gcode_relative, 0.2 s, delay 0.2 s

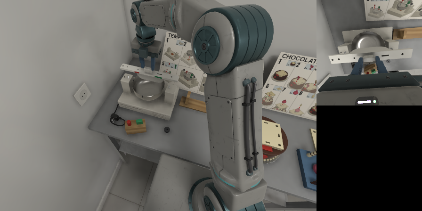R 474 389 263, 0 0 -100, 2 -100 0, 37. Base. Camera -9 174 719, 53 18 -83, 33 -95 0

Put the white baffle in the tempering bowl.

G91 G1 X0.2 Y0.3 Z-11.8 A0.0 B0.0 C0.0 S0.3
